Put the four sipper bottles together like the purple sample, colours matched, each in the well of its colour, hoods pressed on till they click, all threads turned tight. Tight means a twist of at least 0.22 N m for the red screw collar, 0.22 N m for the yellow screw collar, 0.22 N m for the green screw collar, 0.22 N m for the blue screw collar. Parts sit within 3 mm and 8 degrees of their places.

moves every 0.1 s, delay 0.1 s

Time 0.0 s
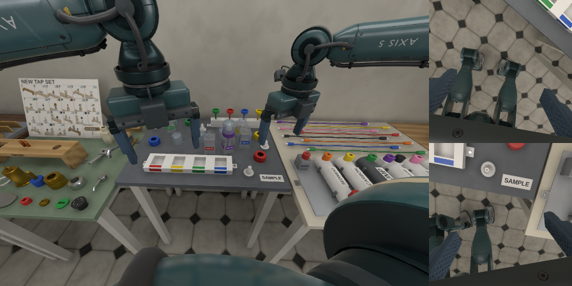C540 R547566339500600500593500536110e609503297 L477554309500600500593500537110e410509278 E479540

hold
B503501497
B511503491
B523506482
B535509473
B545511465
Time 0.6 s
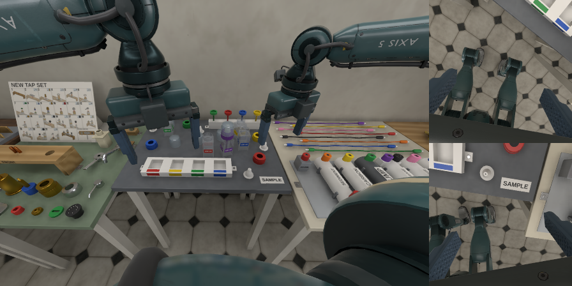C540 R547566339500600501593500536110e610503297 L477554309500600500593500537110e411509275 E479540

B552513458
B558514453
B563515450
B565515449
B564515450
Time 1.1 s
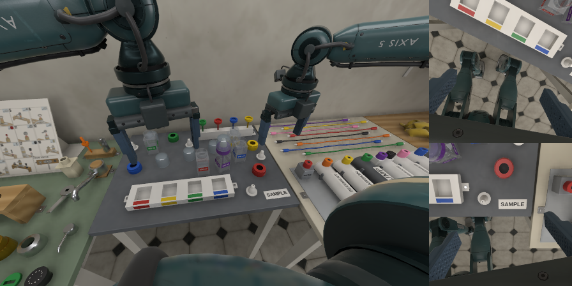C540 R547566339500600500593500536110e610503296 L477554309500600500593500537110e412509273 E479540

B560514452
B555513455
B549511460
B540510468
B530508476
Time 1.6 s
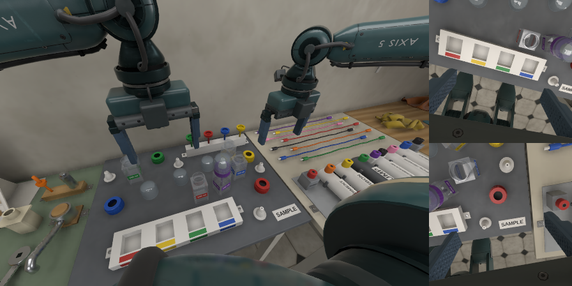C540 R547566339500600500593500536110e610503296 L477554309500600499593500537110e411509274 E479540

B519505485
hold
hold
hold
hold
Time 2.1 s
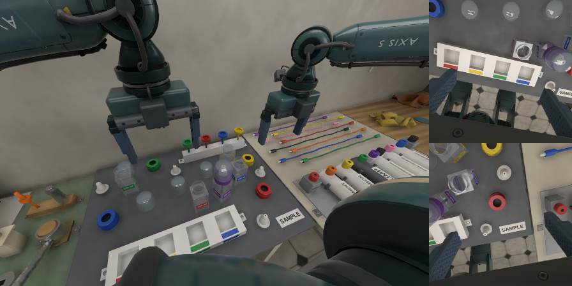C540 R547566339500600500593500536110e609503297 L477554309500600499593500537110e410509278 E479540

hold
hold
hold
E502501
E519511
E546526
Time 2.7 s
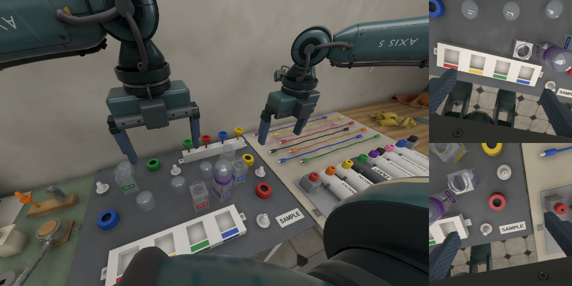C540 R547566339500600500593500536110e610503297 L477554309500600500593500537110e410509278 E479540

E571540
E579544
E562535
hold
hold
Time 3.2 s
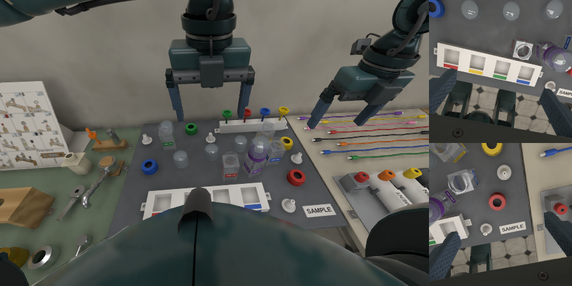C550 R578563322500600500600500506110e624500263 L502551315500600500600500507110e429506306 E497550

hold
hold
hold
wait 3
R502500499500501500500
R504500498500502501500
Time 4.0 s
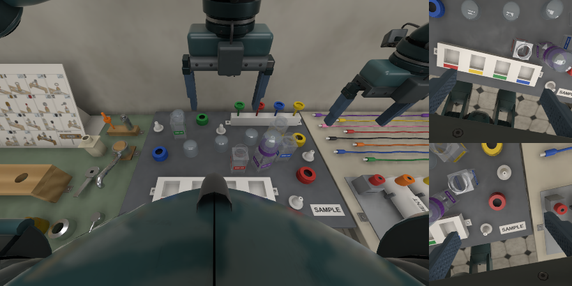C552 R582562318500600500600500500110e625500257 L506551316500600500600500501110e433505310 E500552

R506500497499504502500
R508500496499505502500e504504492
R509500495499506503500e504504489
R510501494499508504500e506508487
R511502493498509505500e508512487
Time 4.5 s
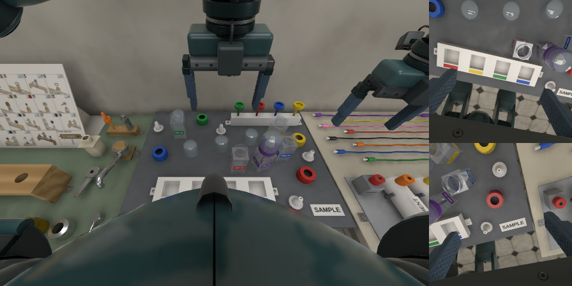C552 R586562316496600499599504491110e628502253 L506551316500600500600500501110e433505310 E500552

R512503491498509505500e508514486
R511504490497509506500e509517485
R508506490497510508500e508519487
R506508490496510509500e508522488
R503509490495509509500e508525491
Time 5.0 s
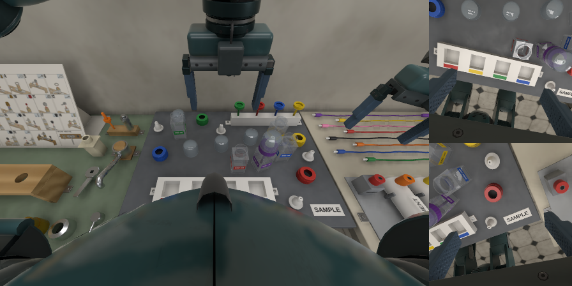C552 R592565311483598496595516473110e632511245 L506550316500600500600500501110e432505310 E500552

R500510491494507510500e508527493
R496511491494506511500e506528497
R491511493494505512500e505530500
R487511494493503511500e504531505
R483511495492501511500e504531509
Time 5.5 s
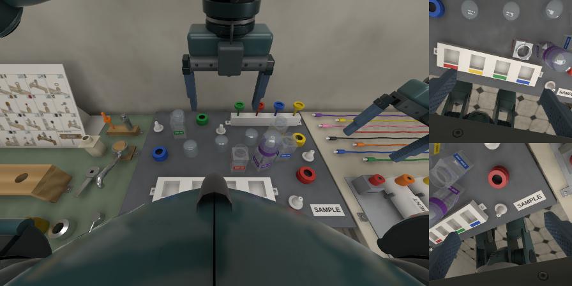C552 R589571307462592489586531460110e636526242 L506551316500600500600500501110e432505310 E500552

R479510496492499511500e501532514
R476508498492497510500e499530519 Le501500500
R474506499492495508500e497526524
R473503502493493506500e495522528
R473503504493492504500e493517532
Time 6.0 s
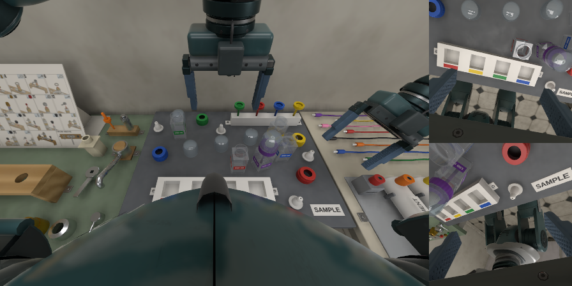C552 R577575305448581474582539458110e636542250 L506551316500600500600500501110e433505310 E500552

R474502508494493501500e491512534
R477501513496495498500e489508535
R478501519499497496500e488501535
R481501525501499493500e486496536
R483501530502500491500e485492535
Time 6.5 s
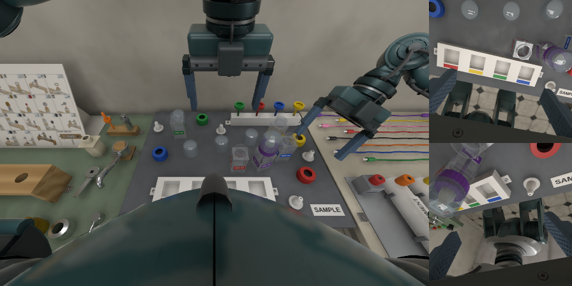C552 R564576312453580463587534464110e631547269 L506551316500600500600500501110e433505310 E500552

R485500533504502490500e484488533
R487499535506504488500e484482530
R490497535508505487500e483478528
R492494534509505487500e484478524
R494493533509505488500e483478521 Le501499500
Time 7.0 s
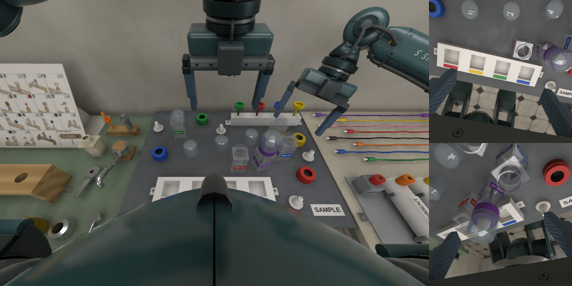C552 R557575330470591473590519462110e622539287 L506550316500600500600500501110e433505310 E500552

R496492530508505488500e484476517
R498490528508505488500e485477514
R500488526509505489500e486477511
R501489522508504491500e488479508
R502490519507504492500e490483506
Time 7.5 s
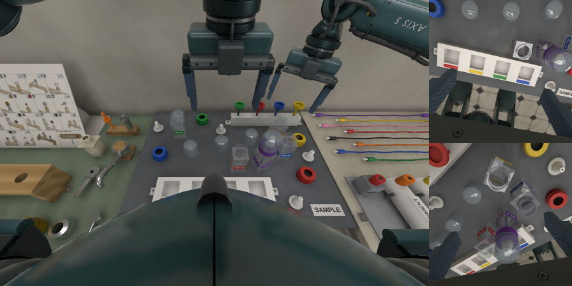C552 R556570345489599489589505455110e613527296 L506550316500600500600500501110e433505310 E500552

R502490516506503493500e491485505
R502491513505503494500e492488504
R501493509504502496500e494492503
R501495506503501497500e497495501
Re498495500
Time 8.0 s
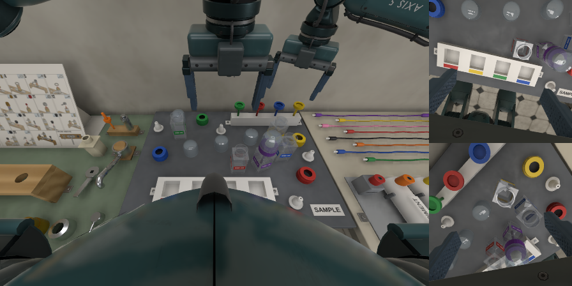C552 R557565352499600499587500451110e608520298 L506551316500600499600500501110e433505310 E500552

R500500501
hold
hold
hold
R497505506500500500460 L500501500500495500500
R493512514500501500460 L501503500500488500460
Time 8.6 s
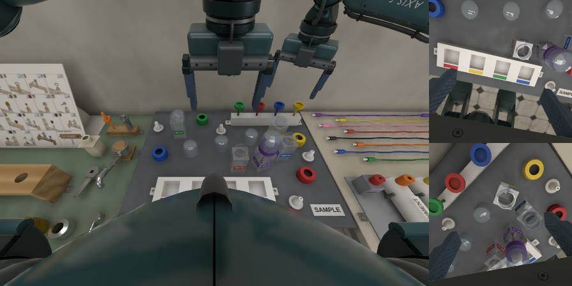C552 R557565353500600500587500451110e607518298 L506550316500600500600500502110e432505310 E500552

R488521525500500500460 L504508501500479500460
R484526532500500500460 L506514502500473500460
R483530536500500500468 L509520503500470500467
R483529536 L511526504500469500500
R486523528501500500500 L514530504500469499500
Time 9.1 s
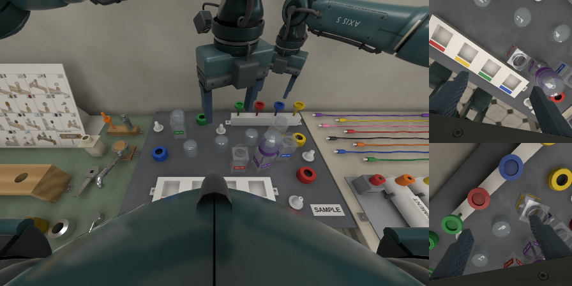C552 R550577368500600499587499450070e596523307 L509558316500600499589501545077e435505310 E500552

R491516519 L515533504500469499500e514505504
R496508510 L516533504501469500500
L515533505501469500500
L514531504500469499500
L512528504500469499500
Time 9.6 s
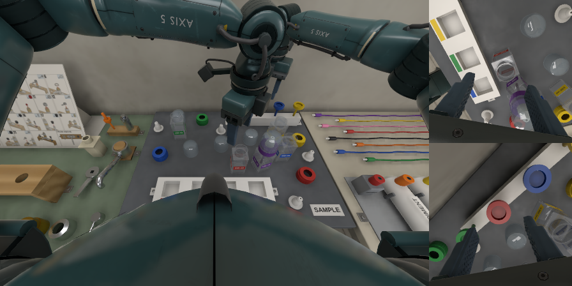C552 R546584375500600500587500450060e587528312 L517576319500600500550500586066e443509312 E500552

L510522503500469500500
L508517502500471500500
L505510501500477500500
L502504500500484500500
L500500500501492500500
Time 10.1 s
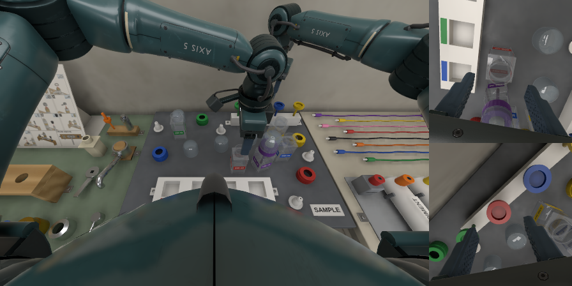C552 R546584375500600500587500450060e587528312 L521585320500600499502501600066e449512313 E500552

L500500500
hold
hold
L500505500
L500512500500499500500
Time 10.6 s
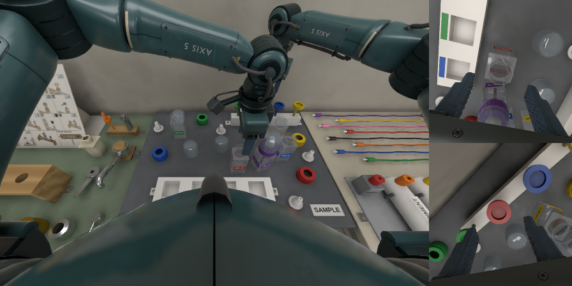C552 R546583375500600500587500450060e587527312 L521585320500600500498500600066e449512313 E500552

L500522500
L500529500e504512503
L500533500e505514503
L500532500e506514503
L500525500
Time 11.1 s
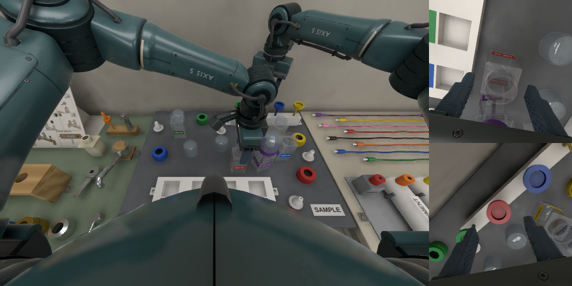C552 R546583375500600500587500450060e587527312 L521598320500600500497500600066e451517315 E500552

L500516501
L500507501
L500502500500499499472
hold
L500500500500500500500
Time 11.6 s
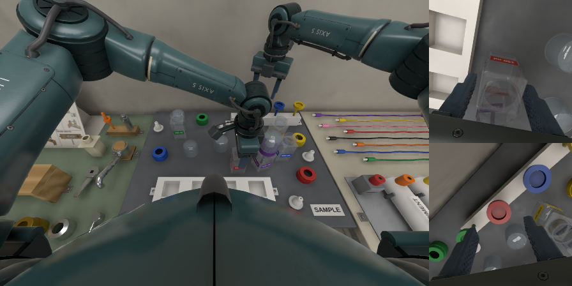C552 R546583375500600500587500450060e587527312 L521605320500600500496500600057e453521316 E500552

hold
hold
hold
L500498500
L500491500500503500500
L498482499500507500500
